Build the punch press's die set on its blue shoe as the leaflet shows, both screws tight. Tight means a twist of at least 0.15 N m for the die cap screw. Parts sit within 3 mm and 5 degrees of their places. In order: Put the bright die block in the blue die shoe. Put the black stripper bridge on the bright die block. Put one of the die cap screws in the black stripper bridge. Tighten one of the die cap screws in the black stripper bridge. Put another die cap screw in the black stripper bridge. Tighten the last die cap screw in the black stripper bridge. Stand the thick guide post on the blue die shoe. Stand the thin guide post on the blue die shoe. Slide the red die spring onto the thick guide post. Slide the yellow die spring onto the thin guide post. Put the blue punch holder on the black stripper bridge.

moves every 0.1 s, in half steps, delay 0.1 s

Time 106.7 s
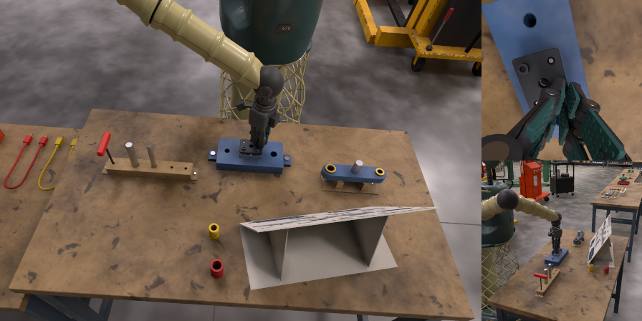C552 R527697428499600501569500572006e426581458

R503500499499600502500
R503500499499600502500
R503500499500604500500
R503500499498606499500
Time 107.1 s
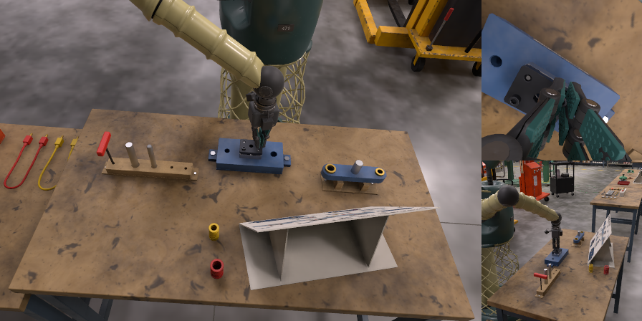C552 R527697428499600501600501504006e429577458

R503500499500606500500
R503500499500604500500e537454505
R503500499500606500500
R504500498499606502500
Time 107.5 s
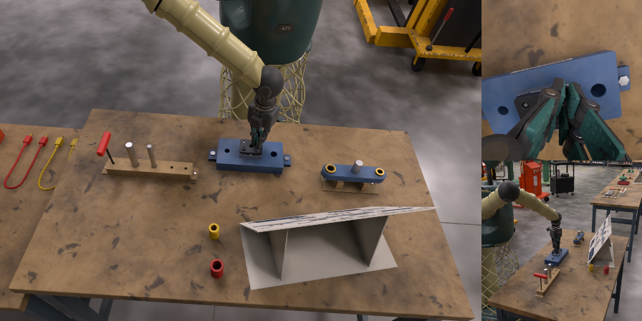C552 R527697428499600501572501431005e435568460

R503500499497604501500
R503500499498606499500
R504500498500604500500e536462507
R504500498500604500500
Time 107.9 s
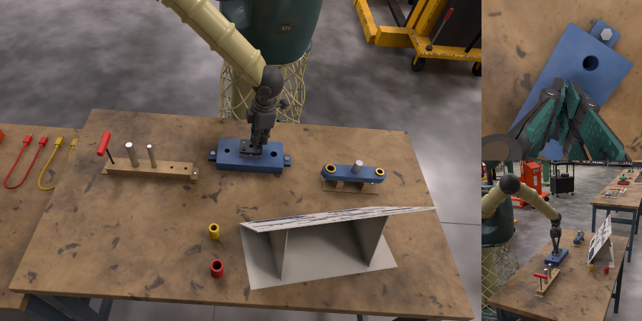C552 R527697429499600501501501400005e442561461

R504500498497606501500
R504500498499610502500
R504500498500610500500e556454513
R504500498498608499500
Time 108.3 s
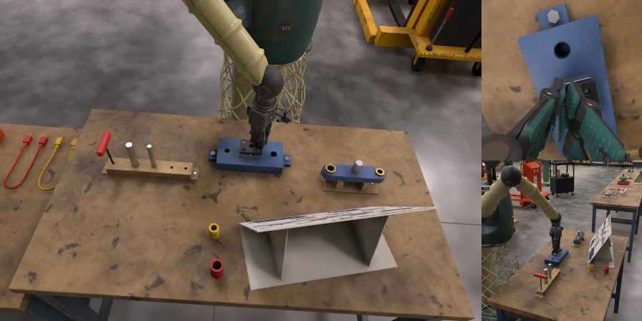C552 R527697429499600501427500431005e452552463

R504500498497610501500
R504500498499610502500
R504500498500610500500e583452519
R504500498497608501500
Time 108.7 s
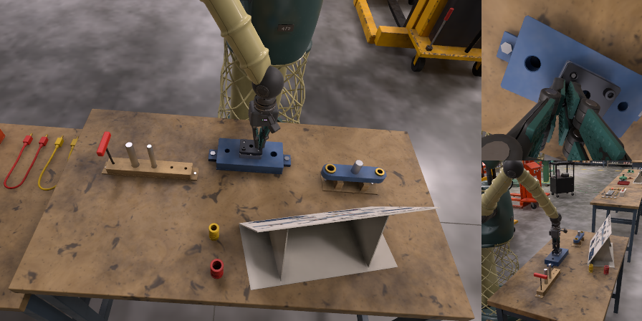C552 R527697429499600501400499508005e468542467

R504500498499610502500
R504500498499610502500
R504500498497608501500
R504500498497610501500
